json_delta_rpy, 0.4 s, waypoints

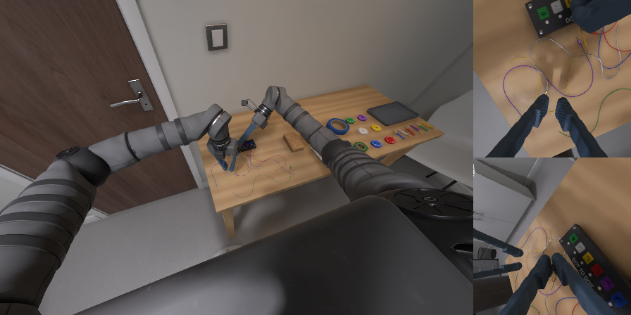R 541 -197 72, -23 71 -66, 71 -34 -61, 1. L 444 -114 59, -3 -11 -99, -54 -83 11, 12. Camera 89 -24 618, 56 -20 -80, -33 -94 0

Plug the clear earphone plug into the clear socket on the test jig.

{"right": {"position": {"x": 27.8, "y": -3.1, "z": -0.4}, "rotation": {"roll": -10.0, "pitch": -24.2, "yaw": 21.2}, "grip": 0.00}, "left": {"position": {"x": -1.2, "y": 6.7, "z": -26.4}, "rotation": {"roll": 9.4, "pitch": 3.2, "yaw": 0.0}}}
